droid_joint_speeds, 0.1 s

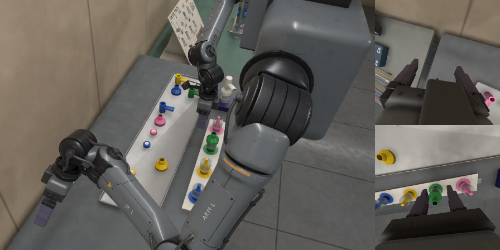R joints 65 59 -120 129 -53 -41 -30, 208 -257 139, 1 0 -100, -1 -100 0, 46. L joints 12 29 -34 106 32 -95 8, 502 298 221, 33 35 -88, 16 -94 -31, 94. Torso joints 651. Base. Camera 100 701 1010, 12 -72 -68, -96 -25 9

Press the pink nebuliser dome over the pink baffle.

[0.25, -0.05, -0.03, -0.58, 0.17, 0.53, -0.37, 0.51, 0.01, 0.00, 0.00, 0.00, 0.00, 0.00, 0.00, 0.00, -0.001, 0.000, 0.000, 0.00]
